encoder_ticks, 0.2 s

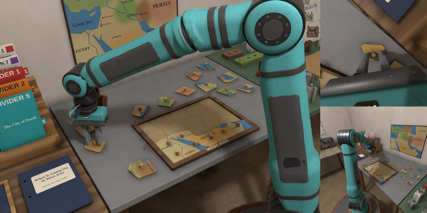R joints -65 8 109 0 63 80, 329 581 30, 0 0 -100, 26 97 0, 28. Camera -534 419 702, 83 -6 -55, -11 -99 -6
1306,2138,3286,2048,2767,2959,28

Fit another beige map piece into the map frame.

1306,2142,3294,2048,2755,2959,28
